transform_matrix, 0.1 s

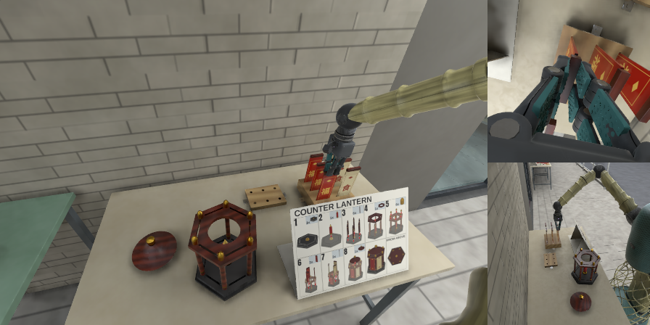R 677 -531 223, 1 1 -100, 100 -2 1, 11. Base. Head -15 37. Camera 134 -23 764, 77 -20 -61, -26 -97 0
matrix: 0.024 1.000 0.009 0.677 1.000 -0.024 0.005 -0.531 0.005 0.009 -1.000 0.223; gripper: 0.011
base: 0.000 0.000 0.000
head: -0.262 0.654

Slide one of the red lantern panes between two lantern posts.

matrix: 0.024 1.000 0.010 0.677 1.000 -0.024 0.005 -0.532 0.005 0.010 -1.000 0.238; gripper: 0.000
